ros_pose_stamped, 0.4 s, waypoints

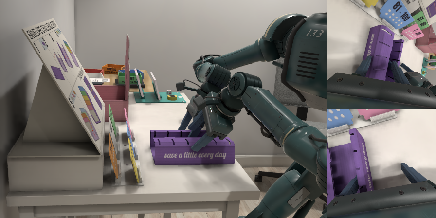R 407 -96 18, 43 0 -90, 0 -100 1, 107. L 408 50 71, 42 -49 -76, 1 -84 55, 57. Base. Camera 630 999 414, -13 -95 -27, -99 13 4
right_pose: {position: {x: 0.4070, y: -0.0958, z: 0.0177}, orientation: {x: 0.976, y: 0.002, z: 0.219, w: 0.002}}
right_gripper: {position: 0.1067}
left_pose: {position: {x: 0.4083, y: 0.0496, z: 0.0715}, orientation: {x: 0.937, y: 0.066, z: 0.202, w: 0.278}}
left_gripper: {position: 0.0572}
base: {forward: 0.0000, left: 0.0000, turn_left: 0.000}

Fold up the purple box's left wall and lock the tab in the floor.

right_pose: {position: {x: 0.4071, y: -0.0961, z: 0.0055}, orientation: {x: 0.977, y: 0.005, z: 0.211, w: 0.023}}
right_gripper: {position: 0.1085}
left_pose: {position: {x: 0.4093, y: 0.0534, z: 0.0675}, orientation: {x: 0.936, y: 0.066, z: 0.201, w: 0.281}}
left_gripper: {position: 0.0435}
base: {forward: 0.0003, left: 0.0004, turn_left: 0.000}
